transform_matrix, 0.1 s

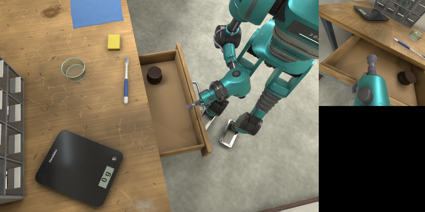R 374 -191 137, 81 -50 -31, -29 -80 52, 40. Camera 676 -145 846, -33 -17 -93, -54 84 4
matrix: 0.504 -0.295 0.812 0.374 0.328 -0.804 -0.496 -0.191 0.799 0.516 -0.308 0.137; gripper: 0.040

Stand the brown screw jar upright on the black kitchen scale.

matrix: 0.549 -0.187 0.815 0.384 0.289 -0.872 -0.395 -0.214 0.784 0.452 -0.424 0.121
